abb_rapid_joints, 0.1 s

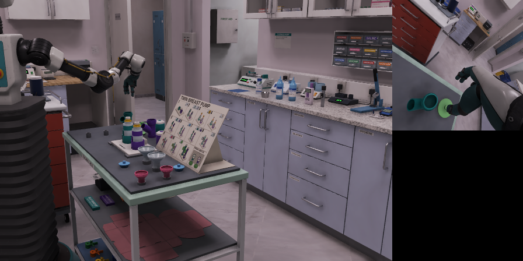R joints 43 42 67 60 -87 -42, 551 -494 222, 1 1 -100, 86 51 2, 70, tips 15 4 124, 24 89 125, 6 89 125, -10 40 66, -21 39 60. Torso joints 427. Base. Camera -1793 -867 613, 97 -1 -26, -1 -100 0
MoveAbsJ [43.2,42.2,67.0,59.7,-87.2,-42.4], vmax, fine, tool0;
g_MoveTo 69.6;
Set_thumb [14.7,4.4,124.5];
Set_index [24.1,89.1,125.2];
Set_middle [6.2,89.1,125.2];
Set_ring [-9.6,40.0,66.3];
Set_little [-21.0,38.8,59.6];
Set_torso [427.5];
Set_base [0.0,0.0,0.0];

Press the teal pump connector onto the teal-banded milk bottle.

MoveAbsJ [40.3,42.9,68.6,61.0,-85.6,-42.1], vmax, fine, tool0;
Set_thumb [14.7,4.5,124.5];
Set_index [24.0,89.2,125.2];
Set_middle [6.1,89.3,125.2];
Set_ring [-9.7,40.0,66.2];
Set_little [-20.8,38.7,59.7];
Set_base [-0.3,0.1,0.0];
